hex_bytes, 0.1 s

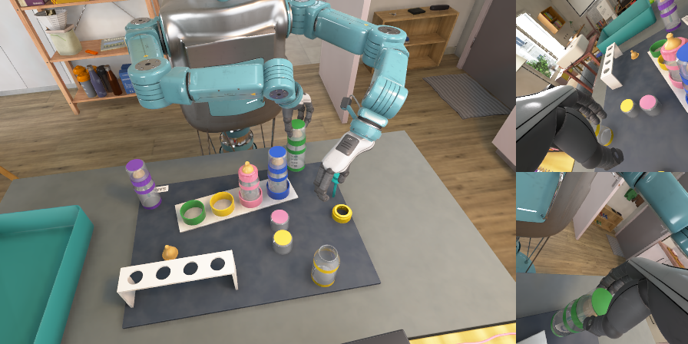R 79 546 691, 1 100 -3, 61 2 79, 42, tips 15 18 124, 22 75 125, 3 76 125. L 145 556 480, -2 100 -4, 74 4 67, 54, tips 15 -12 124, 21 -81 126, 4 -81 125. Base. Camera 734, -3 72 69, 100 5 0

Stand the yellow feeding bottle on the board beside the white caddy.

85D7AD7F282C7F68F3B658008008008008008008008008007B177280882E7FE70B6EE800800800800800800800800800800800800
